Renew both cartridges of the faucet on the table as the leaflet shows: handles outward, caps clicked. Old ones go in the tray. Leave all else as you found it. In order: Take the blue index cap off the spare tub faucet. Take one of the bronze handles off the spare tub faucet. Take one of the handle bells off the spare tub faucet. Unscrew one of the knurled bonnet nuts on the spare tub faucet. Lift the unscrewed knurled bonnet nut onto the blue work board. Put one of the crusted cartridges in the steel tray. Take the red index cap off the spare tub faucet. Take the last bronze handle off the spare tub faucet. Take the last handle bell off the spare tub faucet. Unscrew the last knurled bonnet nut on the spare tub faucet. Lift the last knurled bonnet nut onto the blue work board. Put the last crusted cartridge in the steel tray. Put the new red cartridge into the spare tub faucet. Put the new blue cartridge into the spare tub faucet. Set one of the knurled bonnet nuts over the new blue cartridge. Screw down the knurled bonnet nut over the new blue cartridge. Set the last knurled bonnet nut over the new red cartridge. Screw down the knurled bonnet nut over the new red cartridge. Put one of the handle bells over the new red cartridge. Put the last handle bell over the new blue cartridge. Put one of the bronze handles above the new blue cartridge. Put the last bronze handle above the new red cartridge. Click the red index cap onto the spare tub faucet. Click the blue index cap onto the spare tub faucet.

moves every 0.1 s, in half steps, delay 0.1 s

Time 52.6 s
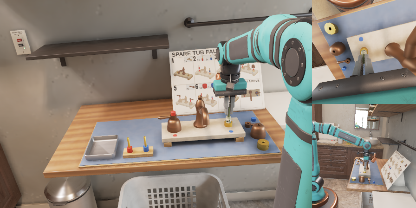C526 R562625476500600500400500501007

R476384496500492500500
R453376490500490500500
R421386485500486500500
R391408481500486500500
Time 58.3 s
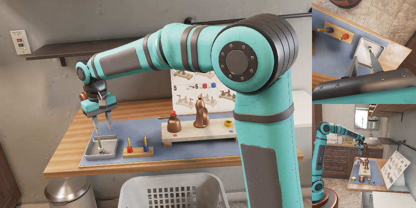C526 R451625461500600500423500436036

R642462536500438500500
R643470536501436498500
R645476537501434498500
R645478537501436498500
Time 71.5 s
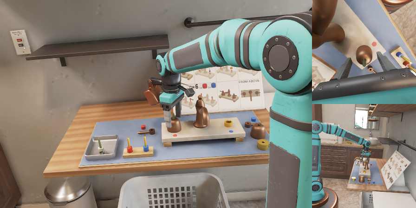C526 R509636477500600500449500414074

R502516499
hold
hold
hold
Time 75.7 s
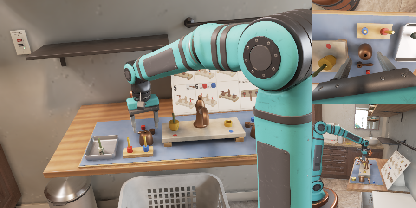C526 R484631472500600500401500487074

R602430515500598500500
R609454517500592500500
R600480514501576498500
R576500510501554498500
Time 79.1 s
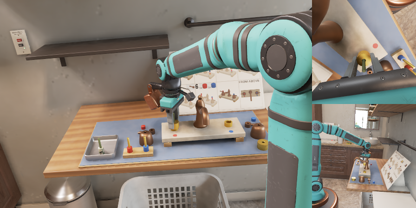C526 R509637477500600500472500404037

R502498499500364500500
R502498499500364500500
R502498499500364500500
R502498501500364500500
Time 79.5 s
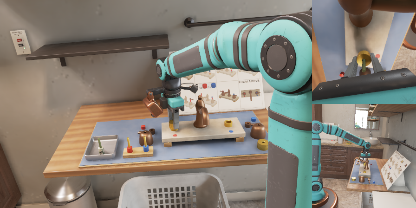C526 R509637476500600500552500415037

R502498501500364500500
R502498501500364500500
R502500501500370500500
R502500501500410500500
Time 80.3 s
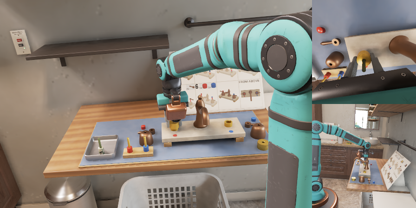C526 R509637476500600500599500511037

R502500501500516500511
R502500501500538500500
R502500501500574500500
R501496498500606500500
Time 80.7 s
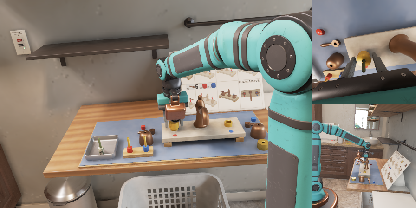C526 R509637477500600500600500498048

R501496498500628500500
R501496498500636500500
R501498498500636500500
R501498498500636500500
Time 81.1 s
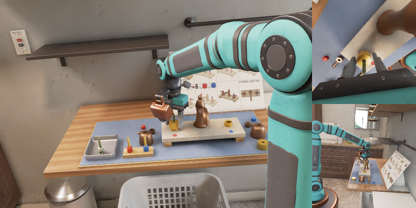C526 R509637477500600500571500430048

R501498498500636500500
R501498498502636501500
R502498499502636501500
R502498499502636501500
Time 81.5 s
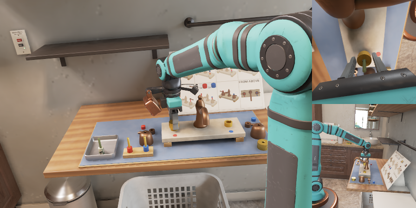C526 R509637477500600500496500400048

R502498499500636500500
R501498498500636500500
R501496498500636500500
R501496498500636500500
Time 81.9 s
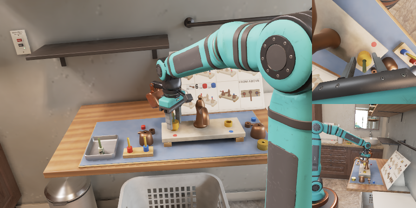C526 R509637477500600500423500436048

R501496498500636500500
R501498498500636500500
R501498498501636498500
R501498498501628498500
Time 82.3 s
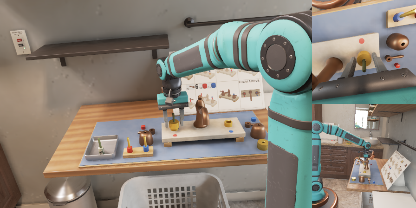C526 R509637477500600500401500514048

R501498498501590498500
hold
hold
hold
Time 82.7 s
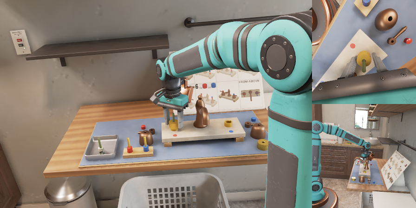C526 R509637477500600500420500560048

hold
R500498500500484500460
R501498498500464500460
R501498498500428500463
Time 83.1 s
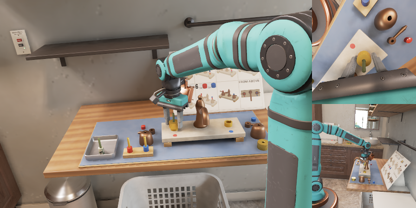C526 R509637477501600500417501556037

R501498498499394502500
R502498499499372502500
R502498499499366502500
R502498499499364502500
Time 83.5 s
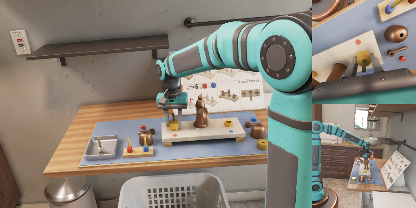C526 R509637477501600500400501496037

R501498498499364502500
R501498498499364502500
R501498498499364502500
R501498498499364502500
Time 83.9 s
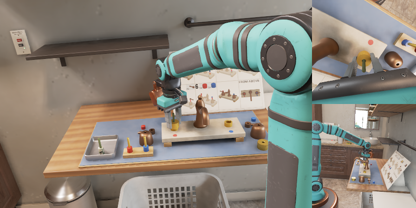C526 R509637477501600500435501424037

R502498499500364500500
R502498499498364499500
R502498499498364499500
R502498499498364499500
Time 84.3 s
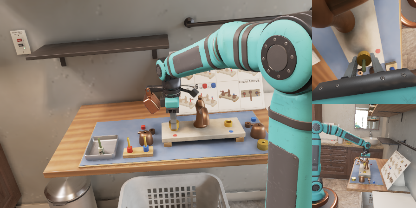C526 R509637477500600501513501401037

R502498499498364499500
R502498499498364499500
R502500499498364499500
R502500499499364498500
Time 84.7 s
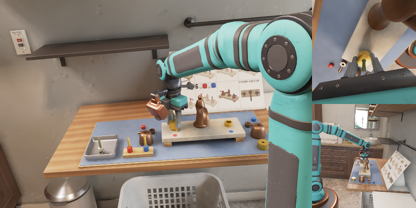C526 R509637477500600500582501443037

R502500499501372498500
R502500501501410498500
R502500501501454498500
hold
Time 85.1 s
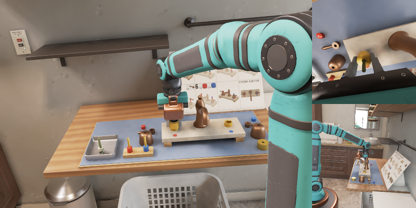C526 R509637477499600500600501508037

hold
hold
R502500501501516498511
R502500499501536498500
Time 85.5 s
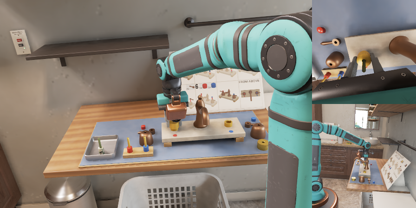C526 R509637477500600500600500509045

R501500498500574500500
R501496498500606500500
R501496498500628500500
R501496498500634500500
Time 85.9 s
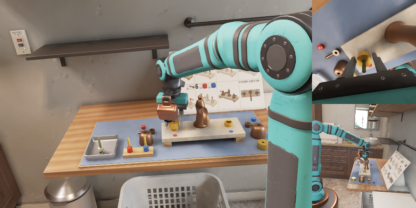C526 R509637477500600500589500455048

R501498498500636500500
R502498499502636501500
R502498499502636501500
R501498498502636501500
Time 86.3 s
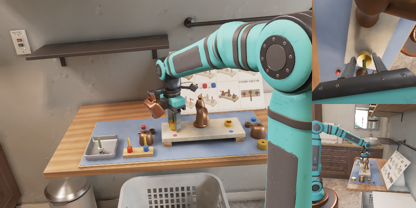C526 R509637477500600500527500404048

R501498498500636500500
R501498498500636500500
R502498499500636500500
R501496498502636501500
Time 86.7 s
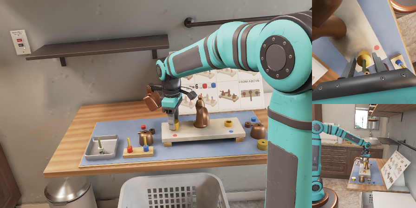C526 R509637477500600500447500415048

R501498498502636501500
R501498498502636501500
R501498498500636500500
R501496498500636500500
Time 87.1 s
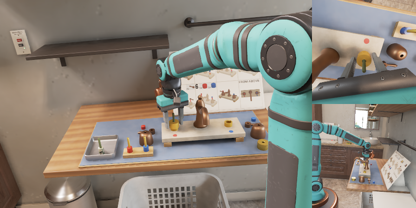C526 R509637477500600500401500483048

R501496498500636500500
R501498498500628500500
R502498499500590500500
R502498501500546500500
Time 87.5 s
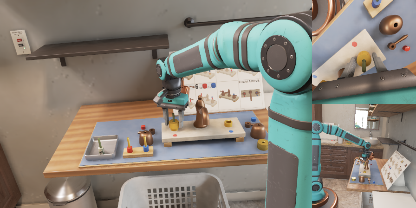C526 R509637477500600500417500555048

hold
R501498498
hold
hold
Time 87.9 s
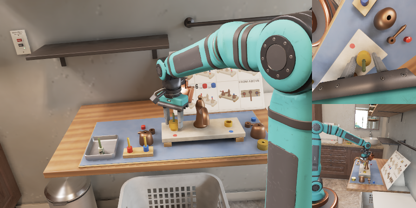C526 R509637477500600500420500560048

hold
R501498498500484500460
R501498498500464500460
R500498500500426500460
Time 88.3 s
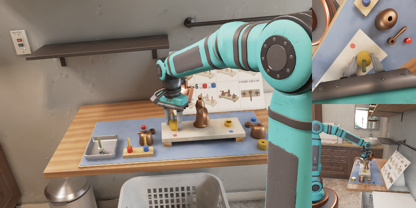C526 R509637477500600500415500553037

R501498498500394500500
R501498498500372500500
R502498499500366500500
R502498499500364500500
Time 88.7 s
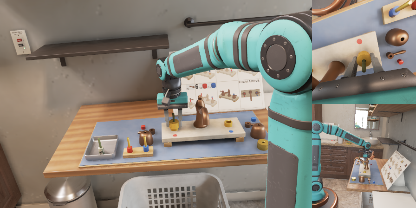C526 R509637477500600500401500486037

R502498499500364500500
R502498499500364500500
R501498498500364500500
R502498499500364500500
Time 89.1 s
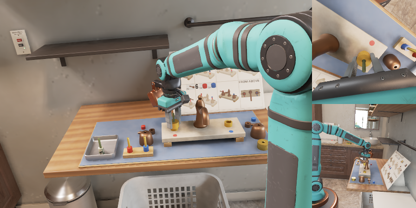C526 R509637477500600500444500417037

R502498499500364500500
R502498499500364500500
R502498499500364500500
R502498499500364500500
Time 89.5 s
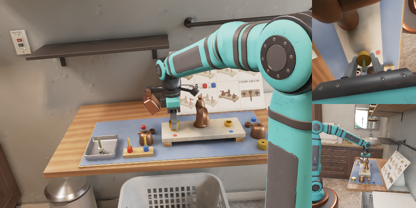C526 R509637477500600500523500403037

R502498499500364500500
R502498501500364500500
R502498501500364500500
R502498501500364500500
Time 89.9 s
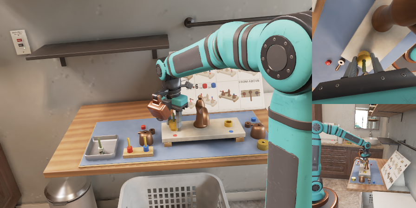C526 R509637477500600500588500452037

R502498501500372500500
R502500501500410500500
R502500501500454500500
hold
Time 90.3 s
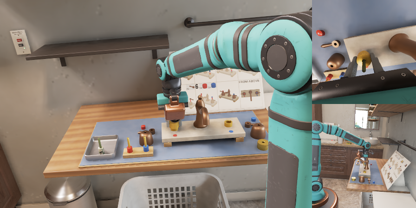C526 R509637477500600500600500510037

hold
hold
R502500501500516500511
R502500501500536500500
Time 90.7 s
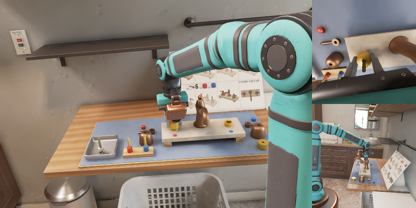C526 R509637477500600500600500509048

R501498498500574500500
R501496496500606500500
R501496496500628500500
R501498498500636500500
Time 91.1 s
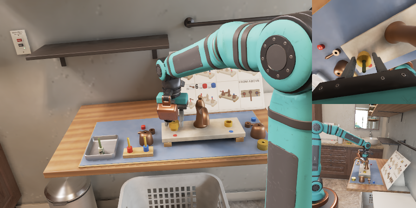C526 R509637477500600500589500455048

R501498498500636500500
R501498498502636501500
R501498498502636501500
R501498498502636501500
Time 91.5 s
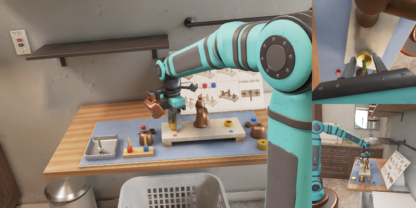C526 R509637477500600500527500404048

R502498499500636500500
R502496499500636500500
R502496499500636500500
R501498498502636501500
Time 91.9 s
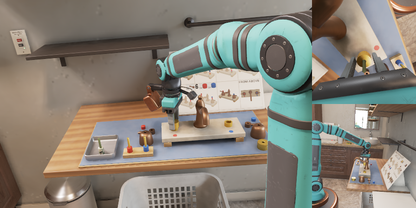C526 R509637477500600499446500416048

R501498498502636501500
R501498498502636501500
R500498500500636500500
R500498500500636500500
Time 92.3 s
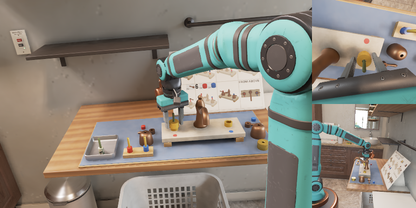C526 R509637477500600500401500483048

R501498498500636500500
R501496498501628498500
R501496498501590498500
hold
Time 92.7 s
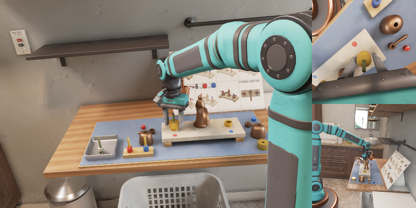C526 R509637477500600500417500555048

hold
hold
hold
R502498499500484500460
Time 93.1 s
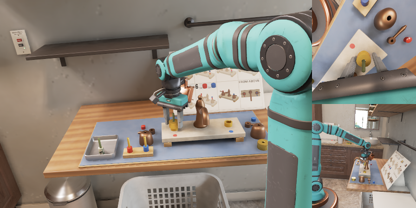C526 R509637477501600500420501560048

R502498499500464500460
R501498498499428502461
R501498498499394502500
R501498498499372502500
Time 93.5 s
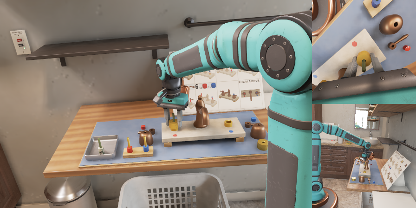C526 R509637477500600500404500527037

R501498498500366500500
R501498498499364502500
R501498498499364502500
R502500499499364502500
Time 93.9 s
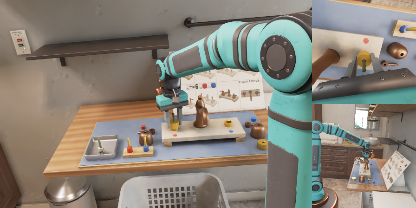C526 R509637477501600500415501447037

R502500499499364502500
R502500499500364500500
R502500499500364500500
R502500499498364499500
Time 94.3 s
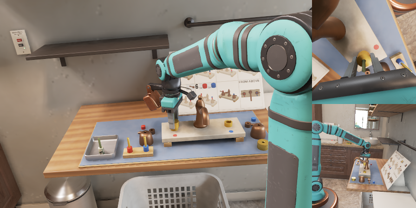C526 R509637477500600501482501402037

R502500499498364499500
R502500499498364499500
R502500499498364499500
R502500499498364499500
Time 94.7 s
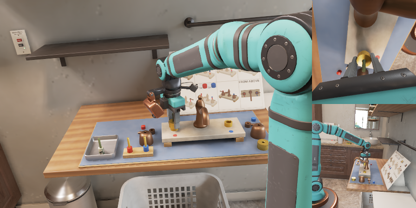C526 R509637477500600501561501421037

R502500501498364499500
R502500501498364499500
R502500501501372498500
R502500501501410498500
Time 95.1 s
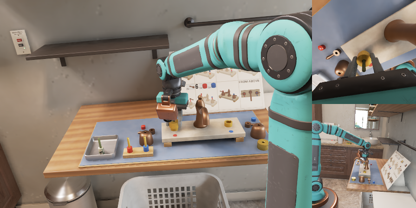C526 R509637476500600500600500491037

R502500501501454498500
hold
hold
hold
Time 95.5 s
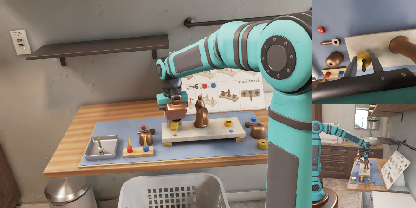C526 R509637476500600500599500511037

R502500501501516498511
R502500501501538498500
R502500501501574498500
R501498498500606500500
R501498498500628500500
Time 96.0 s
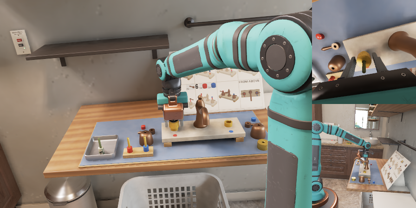C526 R509637477500600500599500483048

R501498498502636501500
R501498498502636501500
R501496498502636501500
R502496499500636500500
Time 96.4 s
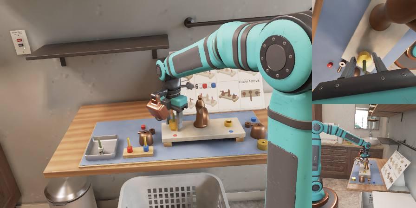C526 R509637477500600500555500416048

R502498499500636500500
R502498499500636500500
R501498498502636501500
R501498498502636501500
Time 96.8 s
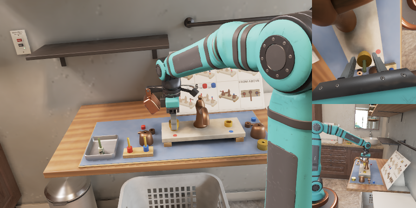C526 R509637477501600500475500403048

R501498498502636501500
R501498498500636500500
R501496498500636500500
R501496498500636500500
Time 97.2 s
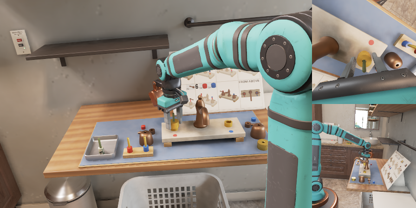C526 R509637477500600500411500454048

R501498498502636501500
R501498498502636501500
R501498498500628500500
R501498498500590500500
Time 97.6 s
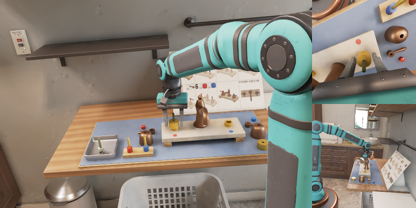C526 R509637477500600500406500534048

hold
hold
hold
hold
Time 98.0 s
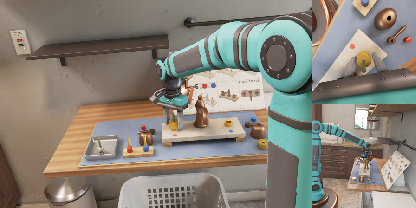C526 R509637477500600500420500560048

R502496499500484500460
R502496499500464500460
R502496499500428500460
R501498498500396500490
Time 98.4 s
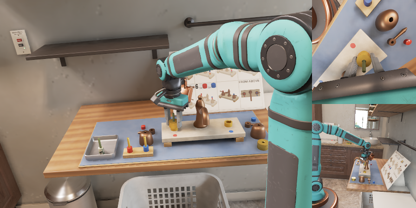C526 R509637477500600500413500549038

R501498498500372500490
R501498498500364500490
R501498498500364500500
R502498499500364500500
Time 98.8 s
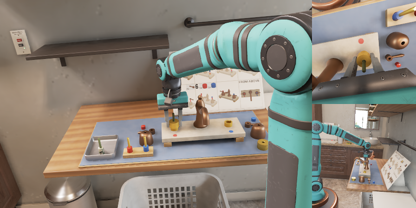C526 R509637477500600500403500476037

R502498499500364500500
R502498499500364500500
R502498499500364500500
R502498499500364500500
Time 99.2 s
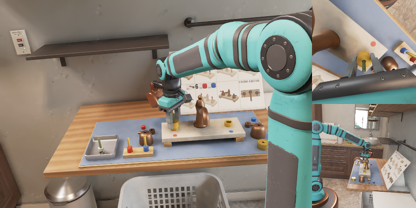C526 R509637477500600500453500412037

R502498499500364500500
R502498499500364500500
R502498499500364500500
R502498499500364500500
